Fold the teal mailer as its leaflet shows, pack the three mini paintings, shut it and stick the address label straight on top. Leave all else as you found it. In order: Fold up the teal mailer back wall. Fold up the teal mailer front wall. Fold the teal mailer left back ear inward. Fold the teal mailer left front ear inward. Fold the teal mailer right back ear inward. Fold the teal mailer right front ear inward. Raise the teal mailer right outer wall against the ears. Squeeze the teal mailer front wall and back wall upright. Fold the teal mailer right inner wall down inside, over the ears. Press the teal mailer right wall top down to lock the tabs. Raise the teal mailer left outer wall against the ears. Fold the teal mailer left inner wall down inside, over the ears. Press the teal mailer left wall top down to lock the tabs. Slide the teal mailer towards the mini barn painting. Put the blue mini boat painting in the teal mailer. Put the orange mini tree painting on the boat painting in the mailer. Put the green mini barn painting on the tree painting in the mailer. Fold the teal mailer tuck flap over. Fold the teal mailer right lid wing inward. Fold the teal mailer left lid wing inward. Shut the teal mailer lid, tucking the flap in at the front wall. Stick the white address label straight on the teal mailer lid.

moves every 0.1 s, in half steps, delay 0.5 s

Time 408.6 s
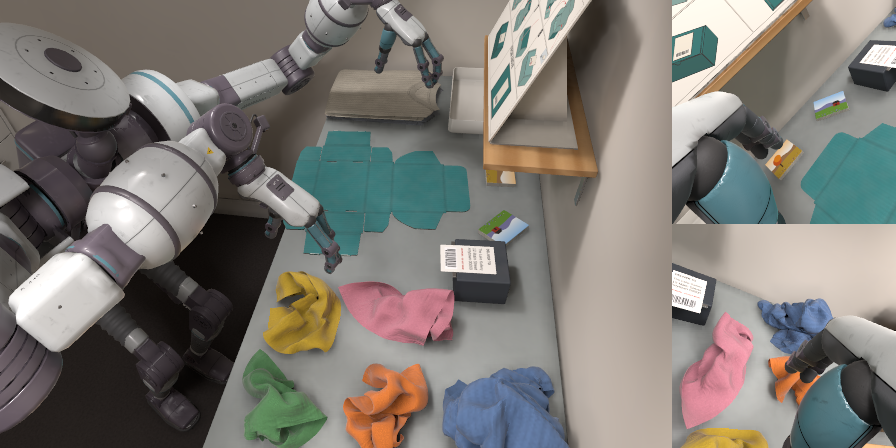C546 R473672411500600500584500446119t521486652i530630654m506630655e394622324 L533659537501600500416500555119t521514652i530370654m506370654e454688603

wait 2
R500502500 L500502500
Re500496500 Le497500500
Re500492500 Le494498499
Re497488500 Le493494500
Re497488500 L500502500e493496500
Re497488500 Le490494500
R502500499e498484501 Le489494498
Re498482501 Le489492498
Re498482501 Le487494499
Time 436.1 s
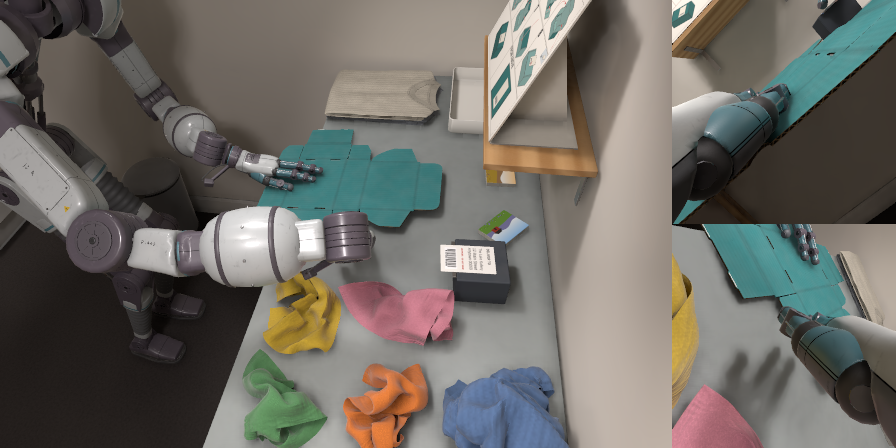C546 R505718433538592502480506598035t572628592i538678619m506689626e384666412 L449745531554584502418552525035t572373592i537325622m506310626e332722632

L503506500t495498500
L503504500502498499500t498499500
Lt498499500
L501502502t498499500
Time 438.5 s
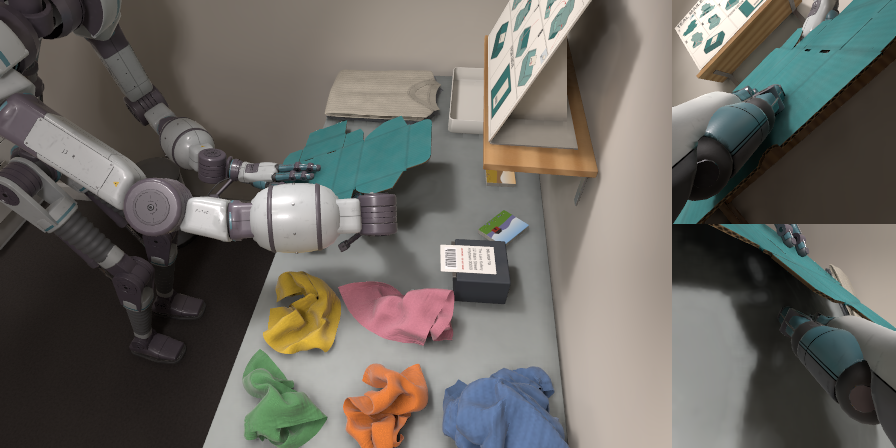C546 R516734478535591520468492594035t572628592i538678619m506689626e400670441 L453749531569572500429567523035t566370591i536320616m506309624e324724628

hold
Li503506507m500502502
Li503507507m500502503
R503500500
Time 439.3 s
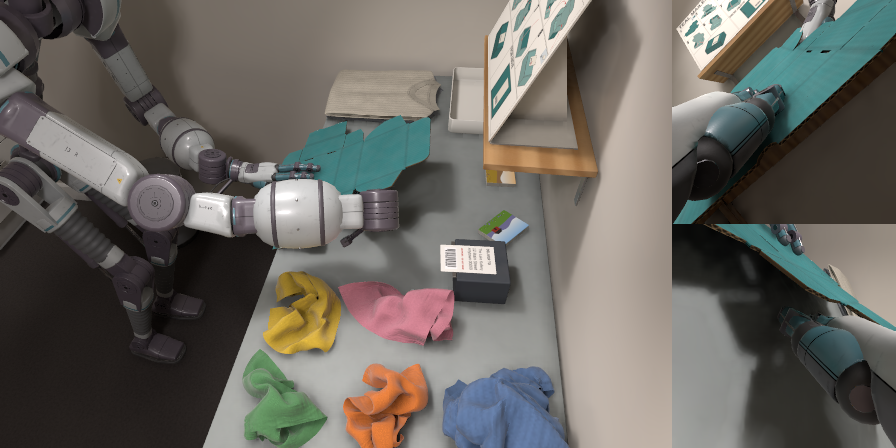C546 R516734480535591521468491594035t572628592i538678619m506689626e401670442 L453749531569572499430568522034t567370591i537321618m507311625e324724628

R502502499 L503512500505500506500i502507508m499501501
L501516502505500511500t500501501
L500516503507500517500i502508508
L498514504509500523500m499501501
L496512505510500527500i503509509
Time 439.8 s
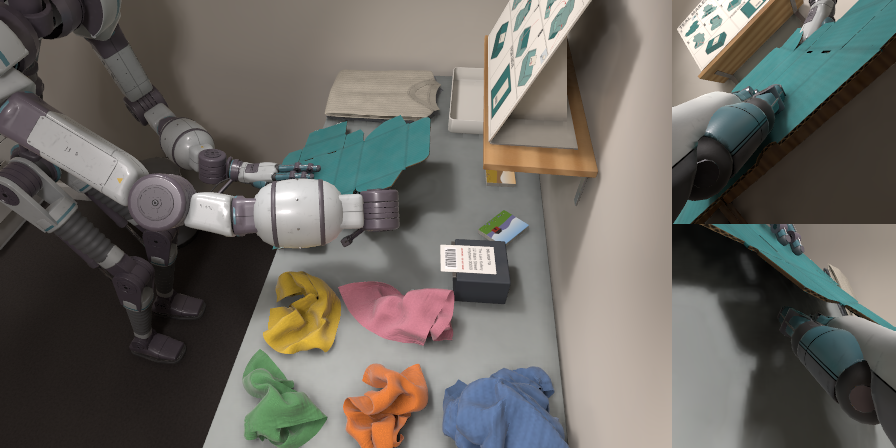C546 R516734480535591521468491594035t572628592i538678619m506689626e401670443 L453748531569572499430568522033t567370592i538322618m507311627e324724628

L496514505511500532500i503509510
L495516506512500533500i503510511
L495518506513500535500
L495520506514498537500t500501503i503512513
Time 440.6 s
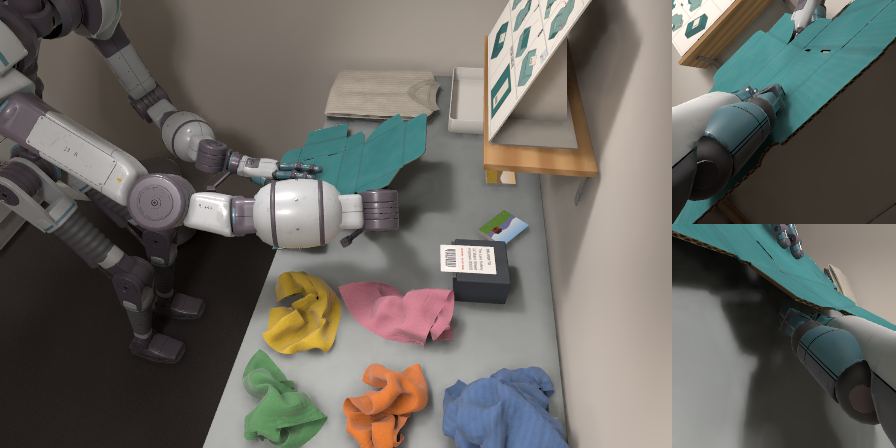C546 R516734480535591521468491594035t572628592i538678619m506689626e401670443 L450747532558581500421556525035t567370591i537320616m506309623e328723631

Ri500501499 L497530507515498534500t500503504i503516517m501507508
L499532506514498529500t501503504i503517518
Ri500501498 Lt502503504i503518518m501508509
Ri500499500 Lt499502504m501508509
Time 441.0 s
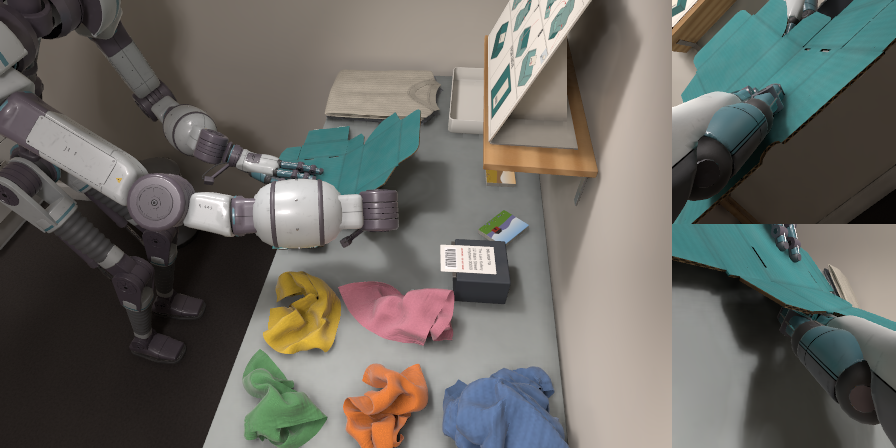C546 R516734480535591521468491594035t572628592i538678619m506689626e401670443 L448746532547588502414545526035t566369591i537319615m506308623e333722632

Ri500500499 Li503518518m501508509
Lt499503504i503519518m500508509
Ri500500499 Lt499503505i503519518
R503500500 L501536504i503519519
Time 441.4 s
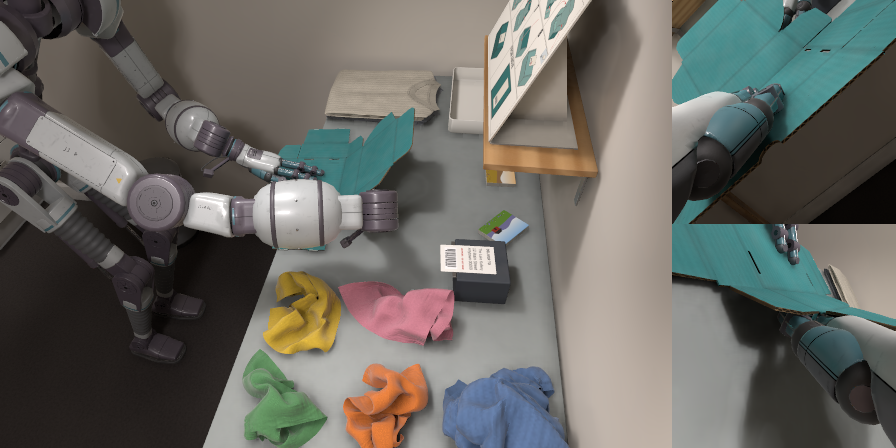C546 R516734480536591521468491594036t572628592i538678619m506689626e401670443 L446744532539592503411537527035t566370591i537320616m506308623e336722631

R506496505500494500500i500501499 L501534504t498502505i503520518
R511490512500488500500 L501534504t497501504i503520518m501508508
R512478521497480502500i500502499 L501532504t497501504
R508470524491474509500
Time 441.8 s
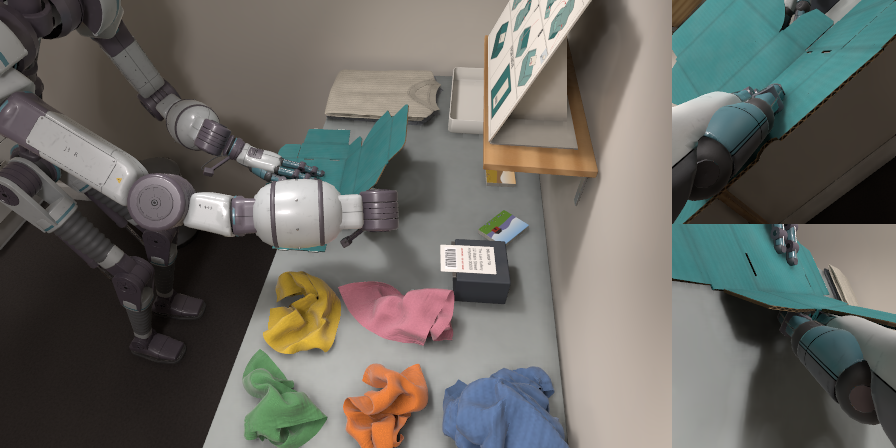C546 R516734480536591521468491594035t572628592i538677619m506689626e401670443 L447744532538592503411536527034t567370591i538321617m506310625e336722632

R496458525484474512500i499500500 Lt498501502i503519517
R481454521476480515500t501500500 L499532506t500501502m501506506
R462458512472492515500t502501498 Lt500501501m500505506
R450462506472502515500t500502497i501500500e477512450 L500530503t501501501
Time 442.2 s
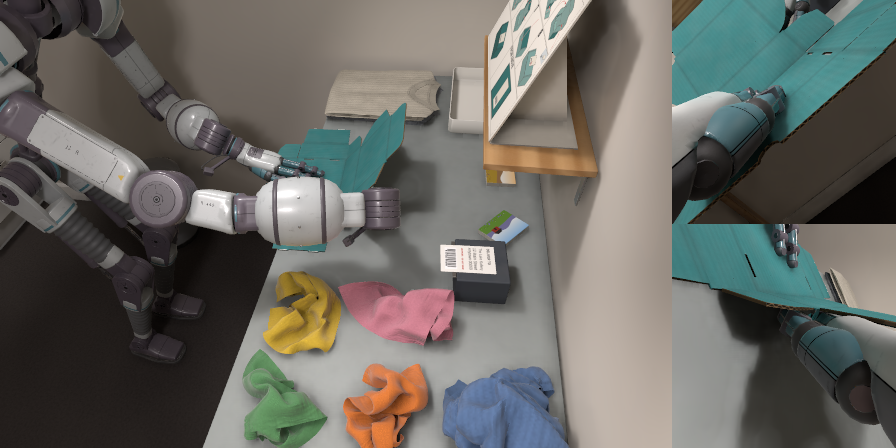C546 R517733481535591522464491593035t572628592i538677619m506689626e403668445 L447743532538592503411536527034t566371593i538322619m506311627e337722631

R443474499475514513500t501502497i501500500e462526434 Lt500501501i502518517m500505505
R440482496478520511500t501502497e453530431 Lt499500501m500505505
R435492495483528507500 Lt499499500m500504504
R435490495486530505500 Lt499499499
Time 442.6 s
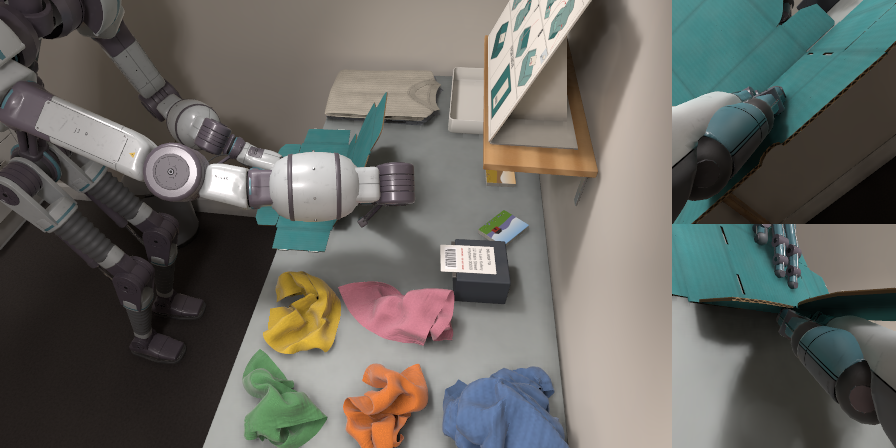C546 R516726486527595518450498586036t572627594i537677619m506689626e410659451 L447743532538592503411536527033t566371593i538323619m507312627e337722631

R433500496490532503500t499502496 Lt501500499
R438510496491532501500t498501499 Lt502501499
R445522495494526502500t499500501i503502499 Lm500503504
R456524497496520501500t500499502i504502498 Lt502500499
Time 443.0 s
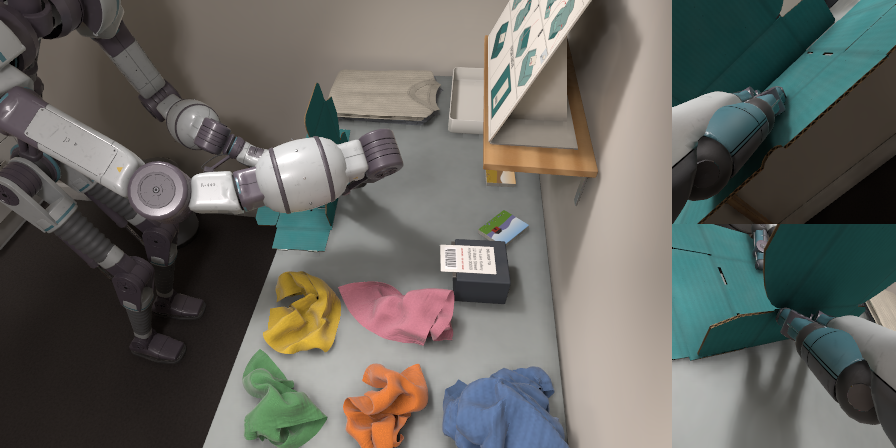C546 R505721485521598498456511589036t573627594i537677619m506689626e403664439 L447743532538593504410535527034t566371594i538323619m506311627e337723631

R470526502498510501500i506502498 Lm500503503
R482524503498502501500i507502497
R491522504496496501500i511502498 Lt501500500
Rt501500501i513501498 Lt501500500
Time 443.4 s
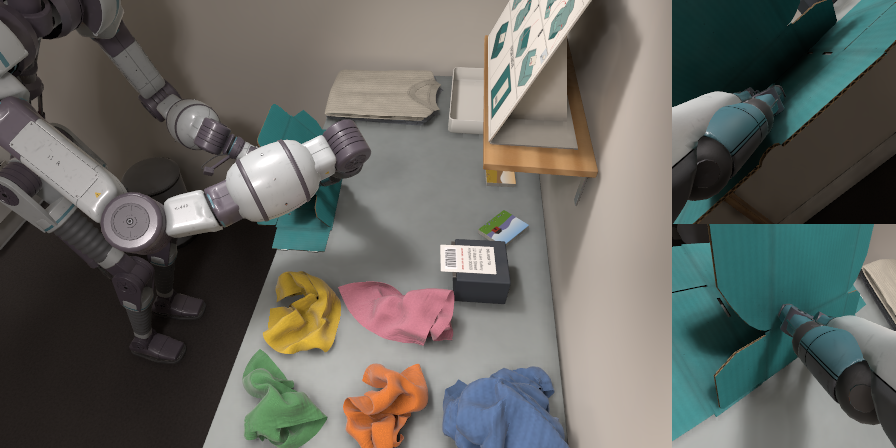C546 R491719484518597485476519595034t573629589i535676621m506689626e391672426 L447743532537593504410535527033t566371593i538323619m506311627e337723631

Ri514501499 Lt502500500
Rt501499501i515502497 Lt503501500m501502503
Rt498501500i516501499 Lt503501500
Rt499500500i517500499 Lt503501500m501502502
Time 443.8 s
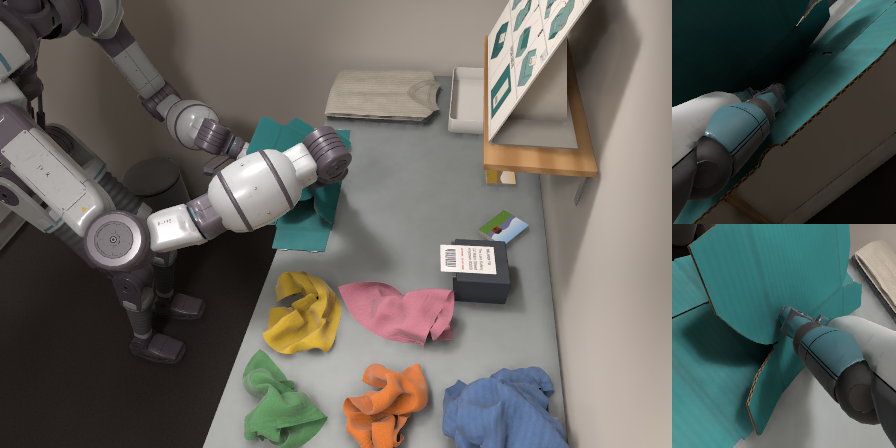C546 R485721482516598484488518598034t571628591i529677620m506689626e384676421 L447743532538593504410535527033t568371592i537322619m506311627e337723631

Rt502499500i517500498 Li503519517
Rt502499500i515500499
Ri516500499 Lt503501501
Ri517499500
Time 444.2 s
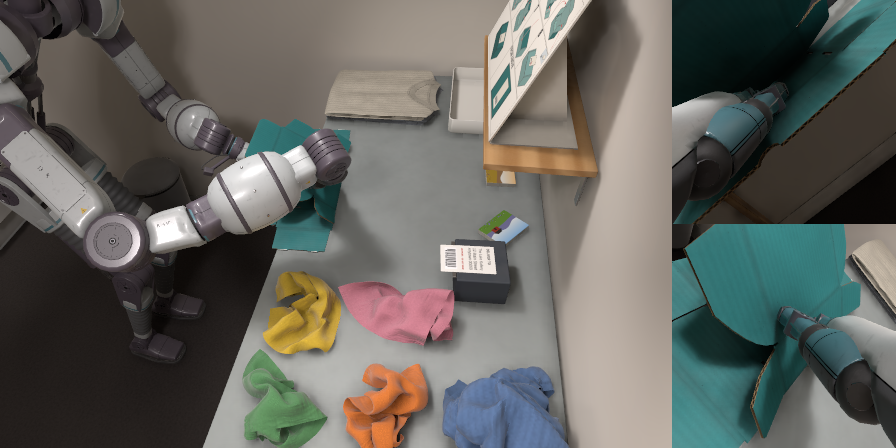C546 R485722483515598485490517598035t572628592i530678619m506689626e384676421 L447743532538593504410535527034t571371592i537322619m506311626e337723631

hold
Rt502499501i518498501 Lt501501501
Ri519498501 Lt500501501m500501502
Ri519497502 Li502519517
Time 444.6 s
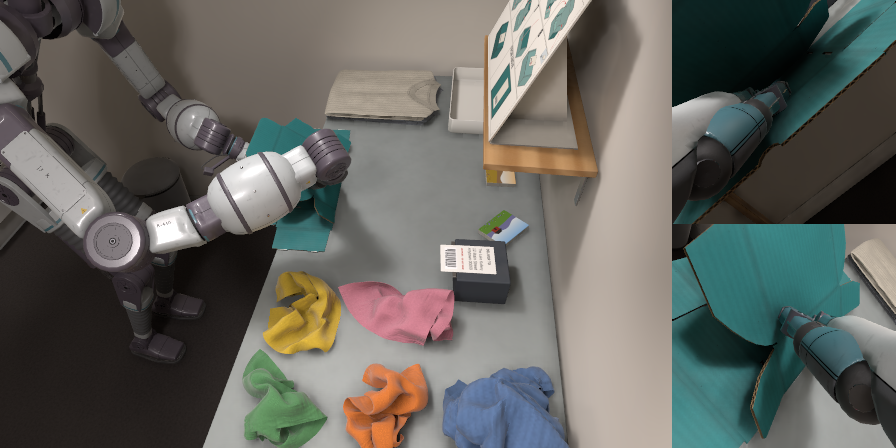C546 R485722483514598485490516598035t572628592i532678618m506689626e384676421 L447743532537593504410535527035t573372591i538322619m506311626e337723631

Rt502499500i520497501
Rt502499500i521497501 Lt500500501m500501501
Lm500502501
Rt500500499i521496502
Lm500501501
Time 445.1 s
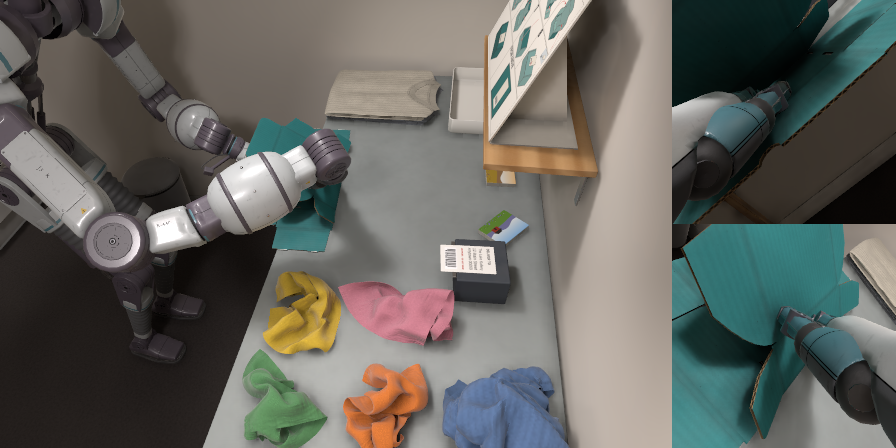C546 R485721483514598485491516598036t573628592i534678618m506689626e384677421 L447743532537593504410535527035t573372591i538323619m506311626e337723631

Rt499501500i521496502 Lt501501501m500501502
Rt499501500i521496502
hold
Ri521496502 Lm500501501
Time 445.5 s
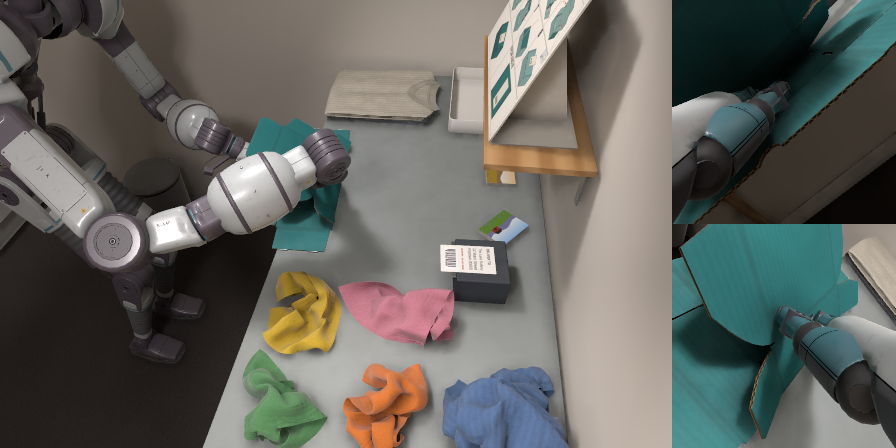C546 R485721483514598485492516598036t574627592i535678618m506689626e384677421 L447743532537593504410535527035t573372592i538323619m506311626e337723631

Rt501500500i522496501 Li502519518
Lt500501501
R498512501
R506506498492482499500
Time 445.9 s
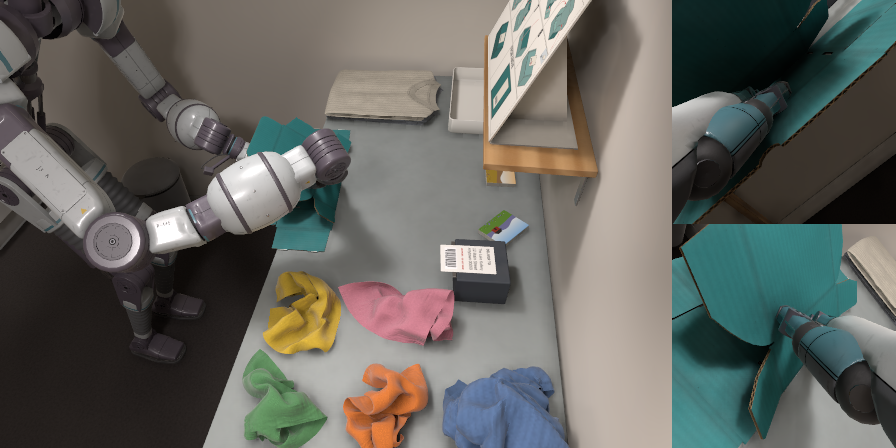C546 R485721483514598485492516598036t574628592i536677619m506689626e384677421 L447743532537593504410535527035t573372592i538323619m506310626e337723631

R524500492493476497500t498501500
R544494486496470498500i518496502 Lt499500501
R562492477500470500500i516494503 Lm501501501
R574496469503476500500t500500501i509495504 Lt498500501
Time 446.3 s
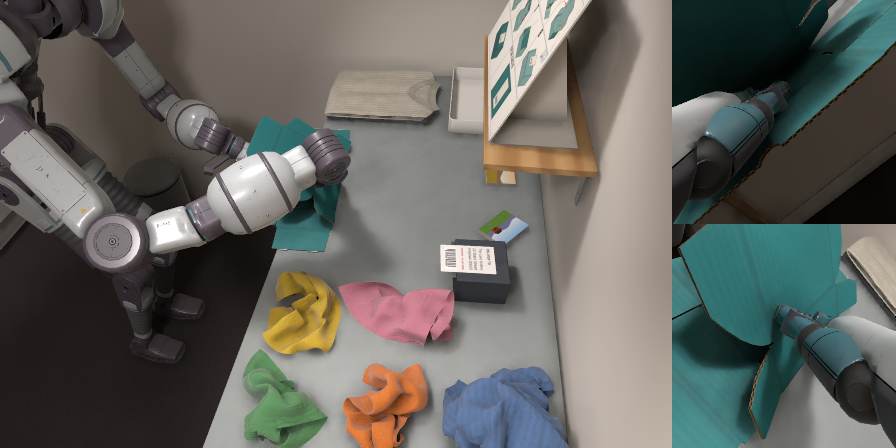C546 R485721483514598485493516598036t576627591i537677619m506689626e384677421 L447743532537593504410535527035t573372592i538322619m506310626e337723631

R578506464504486499500i502497503 Lt499500501i502520518
R574520459504496499500i496500502
R565528450504504499500i493499503
R554532439504508499500t498501500i488502499 Li502520517
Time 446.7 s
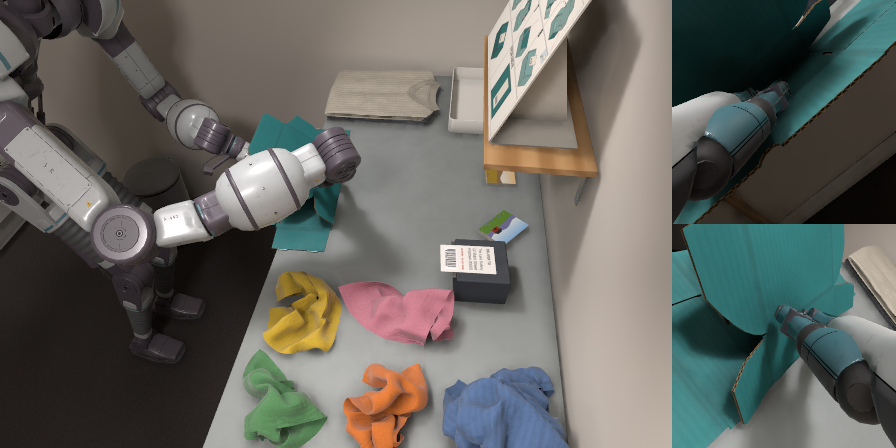C546 R491719482516598487483515597036t575627591i553677618m506689626e388674423 L447743532537593504410535527035t573372592i538322619m506310626e337723631

R539520425503512498500t498501500i487504498
R523498412502514499500i490503497e501474477 Lm500501501
R509474403500514497500t500500499i491502499e490474455
R500462397499512498500t501500499e483474448 Li502520518
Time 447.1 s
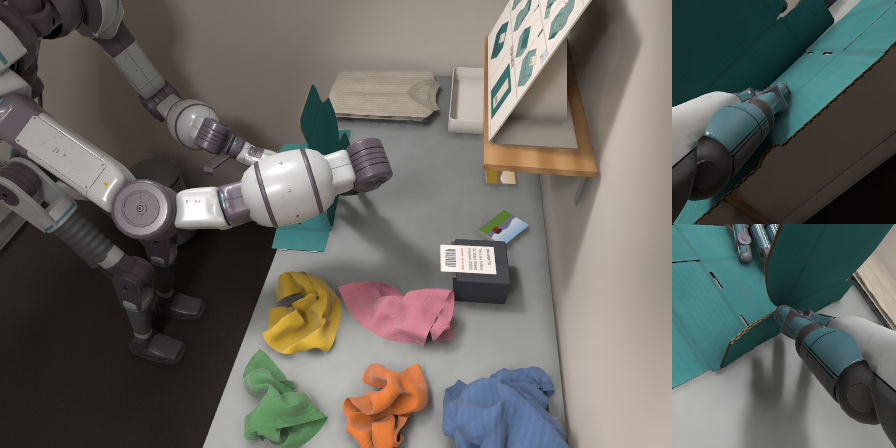C546 R505721475515599493476511597034t575627592i557674621m506689626e398667432 L447743532537593504410535527035t572372592i538323619m506310626e337723631

R494458399500512500500t499500500i496500499 L500526503
R487458406501514502500i499501499 L501516502
R470458428502516503500t498501500i500500499 L501500502
R446458455502516506500i500500499 L503478500
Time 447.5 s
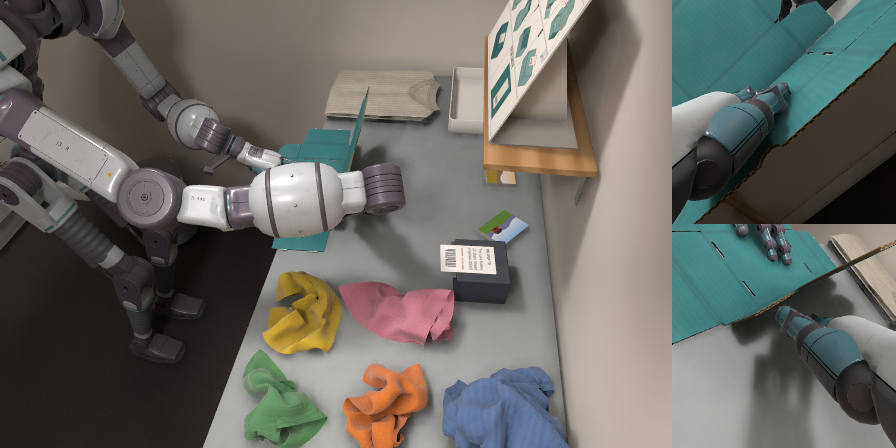C546 R511722460515599494484508598035t574627592i542676621m506689626e402661434 L447743532537593504410535527035t572372592i538323619m506311626e337723631

R419464484503518508500i500501498 L500460503508500514500t500500499m500499499e541500488
R404464503506518508500 L495446506503500508500i500516513e532496499
R394464514507520510500 L488440518496498498500i499511508e504492516
R392460518508520511500e407524432 L482436530487498489500i498496497e474488536
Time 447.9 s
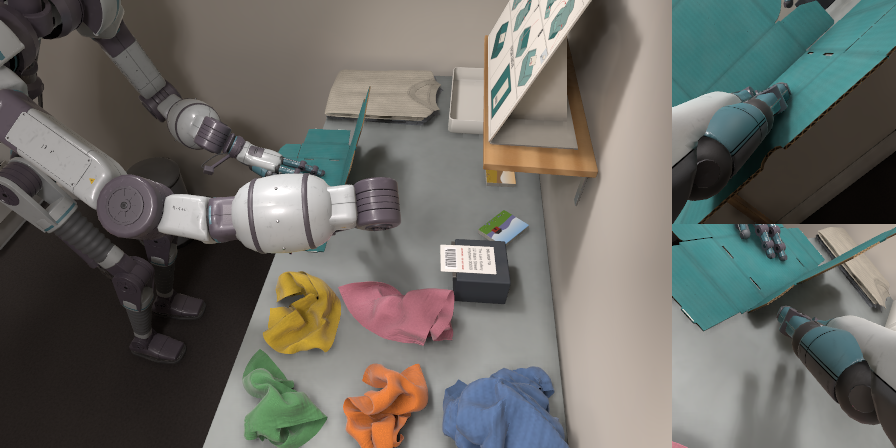C546 R509713440515599493493508599035t573628592i537675622m506689626e399657424 L447742532536593505410534527034t572372592i538324621m506311626e338723630

R394464520508520511500 L476442539481496484500i498486489e450484551
R397466518510518510500 L476446542479496481500i499484487
R414472515509516509500 L480454537482496481500i500489490
R438482510506512508500 L484468526487498485500i500491491
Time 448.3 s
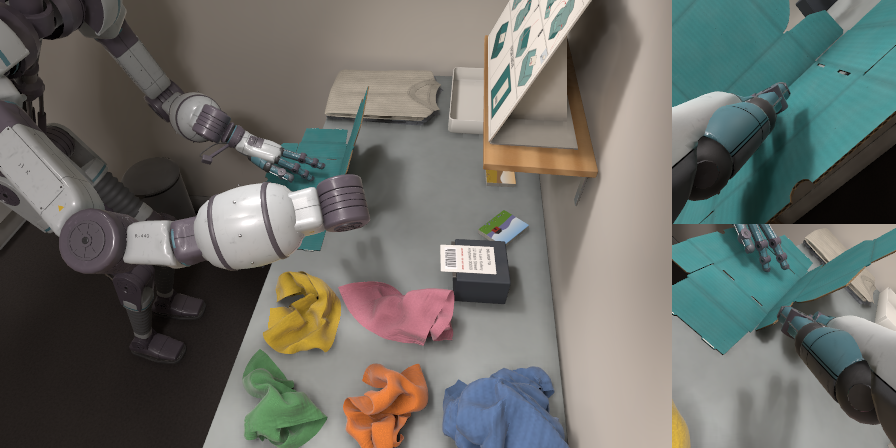C546 R493705437509599494505505600035t573628592i537677620m506689626e384662409 L446733533533594506409530527025t572372592i539343637m506311626e342722630

R466492507 L492484516491500491500
R486500505502502503500 L497496507496500495500
hold
hold
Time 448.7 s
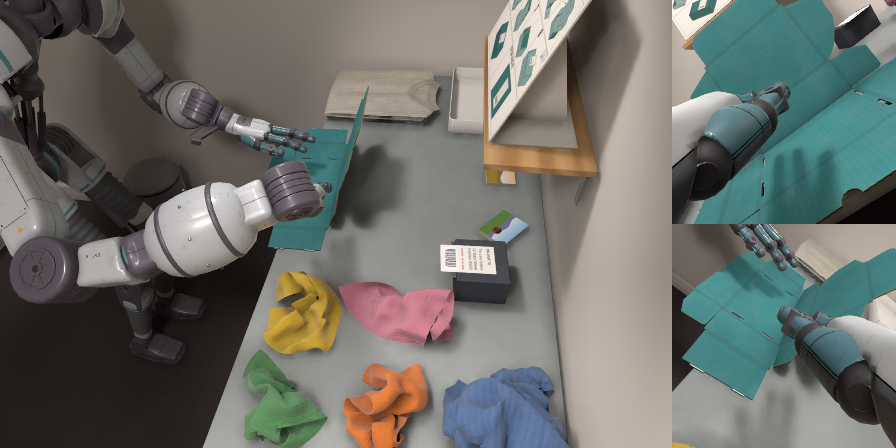C546 R472697441503600498519502598035t573628592i537677620m506689626e366666396 L443721540544590495412544520032t572372591i537329627m506310626e335720638

hold
hold
hold
R499502498
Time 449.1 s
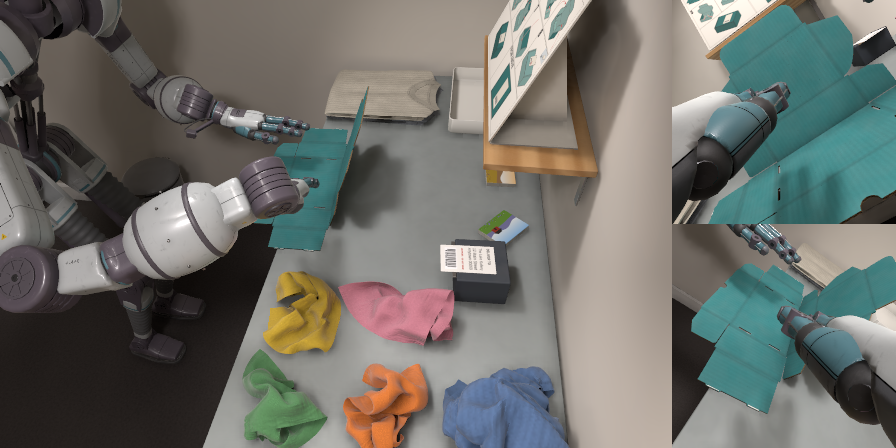C546 R465695442501600499523501597035t573628592i537677620m506689626e358667392 L441717543549587490415550518035t572372591i537323619m506310626e328717643

L500504500
hold
hold
R500502500
hold
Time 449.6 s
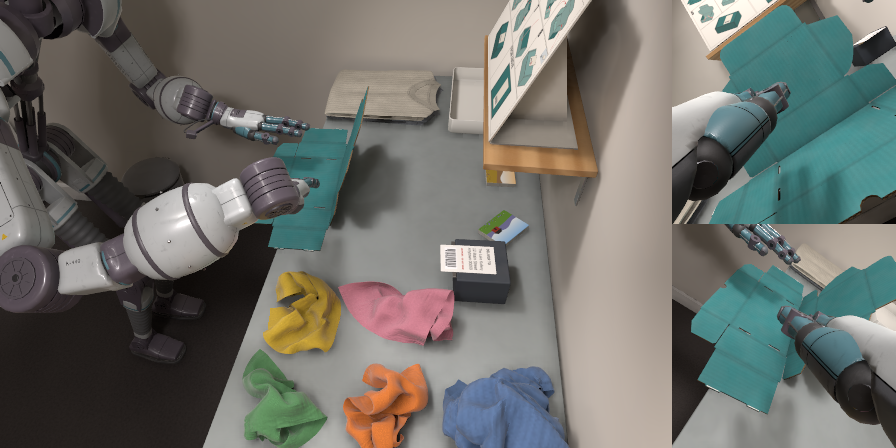C546 R465695442500600499523500597035t573628592i537677620m506689626e359667392 L441717543549587490415550518035t572372591i537322619m506310626e327717643

Li500501500
Lt513509505i499506507m500503503
Lt528538525i496518518m500513513
Lt518575546i494536528m499529521
Lt477603556i494538525m499546523
Lt430605539i496525515m500543516
